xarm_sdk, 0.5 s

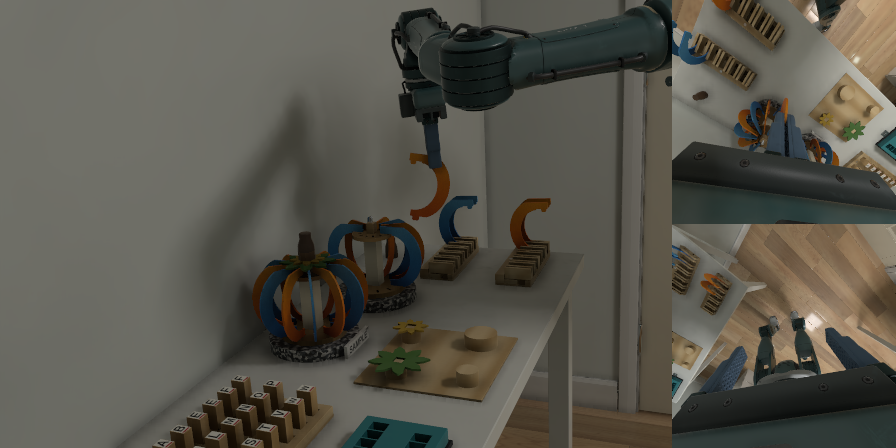R 345 -72 406, 0 0 -100, 0 -100 0, 110. L 410 414 243, -4 -6 -100, -88 48 1, 2. Base. Camera -688 1134 518, 87 -42 -27, -46 -89 -8
right.set_servo_cartesian([345.3, -72.4, 406.0, -180.0, 0.0, -0.1])
right.set_gripper_position(850)
left.set_servo_cartesian([410.1, 413.6, 243.2, 179.7, -3.9, -118.6])
left.set_gripper_position(17)
base.move(0.0, 0.0, 0.0)

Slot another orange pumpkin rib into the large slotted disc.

right.set_servo_cartesian([345.2, -72.5, 406.1, -180.0, 0.0, -0.1])
left.set_servo_cartesian([401.4, 467.8, 244.1, 179.4, -1.7, -158.5])
left.set_gripper_position(1)
